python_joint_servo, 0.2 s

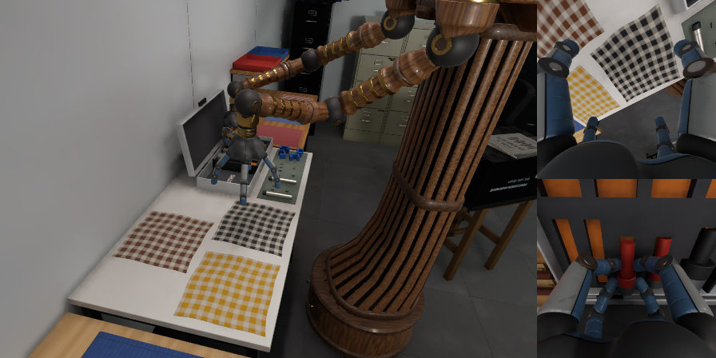R joints 46 61 -96 71 64 -76 -5, 747 -331 887, 0 0 -100, 82 57 0, 37, tips 0 -24 178, 24 2 177, 2 33 177, -34 -2 177. L joints -50 48 79 105 -49 -107 46, 644 263 1030, 0 0 -100, 0 -100 0, 195, tips 0 110 179, 110 0 179, 0 -110 179, -110 0 179. Torso joints 534. Base. Camera 577 1213 1640, -1 -85 -53, -100 -3 6
right.servo_j([0.806, 1.070, -1.682, 1.243, 1.113, -1.318, -0.082])
right.gripper.move(0.037)
right.move_thumb(0.000, -0.024, 0.178)
right.move_index(0.024, 0.002, 0.177)
right.move_middle(0.002, 0.033, 0.177)
right.move_ring(-0.034, -0.002, 0.177)
left.servo_j([-0.876, 0.831, 1.385, 1.824, -0.863, -1.874, 0.810])
left.gripper.move(0.195)
left.move_thumb(0.000, 0.110, 0.179)
left.move_index(0.110, 0.000, 0.179)
left.move_middle(0.000, -0.110, 0.179)
left.move_ring(-0.110, 0.000, 0.179)
torso.move(0.534)
base.move(0.000, 0.000, 0.000)

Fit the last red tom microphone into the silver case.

right.servo_j([0.803, 1.065, -1.683, 1.234, 1.112, -1.312, -0.094])
right.gripper.move(0.022)
right.move_thumb(0.002, -0.016, 0.174)
right.move_index(0.013, -0.007, 0.172)
right.move_middle(-0.008, 0.023, 0.173)
right.move_ring(-0.025, 0.008, 0.173)
